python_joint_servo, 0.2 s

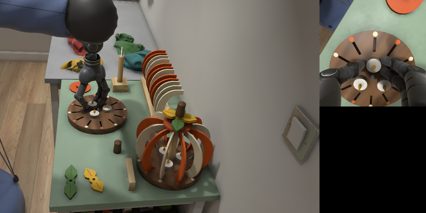R joints 95 25 -113 117 -69 -6 144, 615 -48 48, 1 0 -100, 82 58 1, 38, tips 0 -31 176, 15 30 178, -15 30 178. Torso joints 690. Base. Camera 580 -1170 830, 23 79 -57, 97 -19 13
arm.servo_j([1.650, 0.444, -1.971, 2.039, -1.208, -0.108, 2.518])
arm.gripper.move(0.038)
arm.move_thumb(0.000, -0.031, 0.176)
arm.move_index(0.015, 0.030, 0.178)
arm.move_middle(-0.015, 0.030, 0.178)
torso.move(0.690)
base.move(0.000, 0.000, 0.000)

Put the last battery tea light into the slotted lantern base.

arm.servo_j([1.649, 0.444, -1.972, 2.039, -1.207, -0.109, 2.518])
arm.gripper.move(0.053)
arm.move_thumb(0.000, -0.039, 0.176)
arm.move_index(0.015, 0.036, 0.178)
arm.move_middle(-0.015, 0.036, 0.178)
